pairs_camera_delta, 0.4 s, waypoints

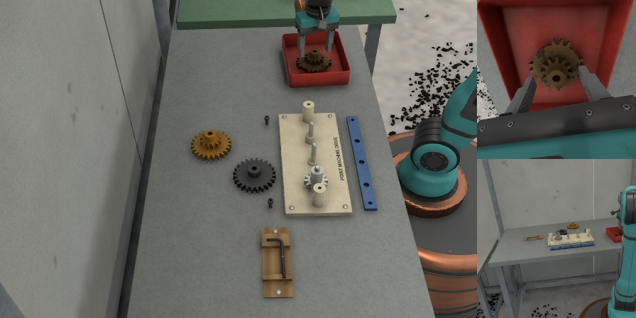R 219 -313 1528, 4 68 73, -97 21 -14, 70. Camera 971, -4 -68 -73

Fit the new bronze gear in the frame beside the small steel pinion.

position x=-34 y=-8 z=-61 rotation rx=-0.1 ry=-0.1 rz=+0.6
